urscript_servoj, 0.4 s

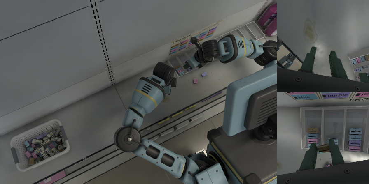R joints 115 15 -75 90 -99 92 -120, 537 6 1062, 23 17 -96, 25 -96 -11, 28. L joints 134 43 -98 104 -64 84 112, 463 163 1068, -9 -21 -97, 79 -61 6, 31. Torso joints 431. Base. Camera 177 484 2136, 30 -16 -94, -44 -90 1
servoj([2.0058, 0.2569, -1.3070, 1.5678, -1.7332, 1.6078, -2.0959]) # right
rq_move(191) # right
servoj([2.3340, 0.7578, -1.7081, 1.8214, -1.1177, 1.4665, 1.9474]) # left
rq_move(184) # left
set_torso([0.431])
set_base([0.000, 0.000, 0.0000])

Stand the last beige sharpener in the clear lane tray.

servoj([2.0464, 0.1730, -1.3566, 1.3465, -1.7160, 1.7267, -2.0120]) # right
rq_move(202) # right
servoj([2.4371, 0.7036, -1.8507, 1.8956, -1.2506, 1.4738, 2.5389]) # left
set_base([0.000, 0.000, 0.0001])
